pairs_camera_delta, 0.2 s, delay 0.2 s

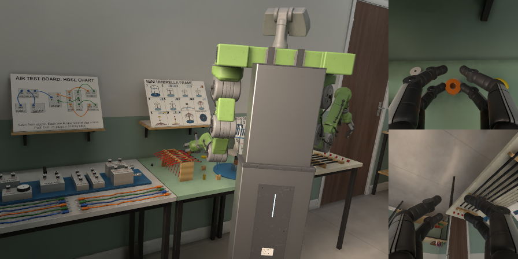R 836 22 1708, 25 81 54, -85 -9 53, 39, tips 18 -28 147, 18 27 146, -18 27 146, -18 -27 146. L -35 126 1965, -45 24 86, 88 -2 47, 20, tips 19 18 146, 18 -18 146, -18 -20 147, -18 20 147. Base. Camera 639, 7 -97 -22

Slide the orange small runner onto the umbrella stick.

R: position x=+0 y=+0 z=+0 thumb thumb_x=+0 thumb_y=+0 thumb_z=+0 index index_x=+0 index_y=+1 index_z=+1 middle middle_x=+0 middle_y=+1 middle_z=+1 ring ring_x=+0 ring_y=-1 ring_z=+1 | L: position x=+54 y=+5 z=-46 rotation rx=-4.6 ry=-0.3 rz=-19.2 grip=-1 thumb thumb_x=+0 thumb_y=+0 thumb_z=+0 index index_x=+0 index_y=+0 index_z=+0 middle middle_x=+0 middle_y=+11 middle_z=-3 ring ring_x=+0 ring_y=-10 ring_z=-4 | base forward=+0 left=+0 turn_left=+0.0
